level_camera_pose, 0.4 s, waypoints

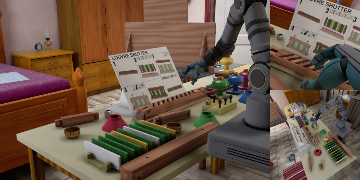R 232 317 1350, -40 87 -29, -64 -4 77, 38, tips 13 15 104, 20 65 105, 5 66 105. Base. Camera 479, -1 25 97, 100 3 0
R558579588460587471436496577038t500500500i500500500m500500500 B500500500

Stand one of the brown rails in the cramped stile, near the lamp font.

R547605577428554457449500586043t499497500i500502500m500501500
